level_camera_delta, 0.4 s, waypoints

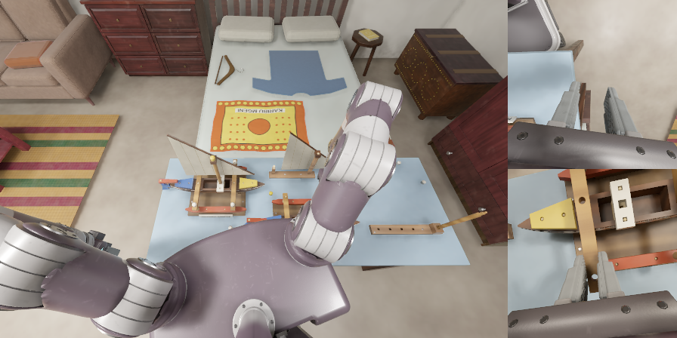R 298 776 321, 1 90 -43, -100 1 -2, 19. L -495 749 104, 0 100 0, -98 0 21, 36. Base. Head -18 60. Camera 910, 0 87 50, 100 0 0

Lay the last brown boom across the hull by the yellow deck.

R499504499500500500481 L500500500500500500500 B500500500
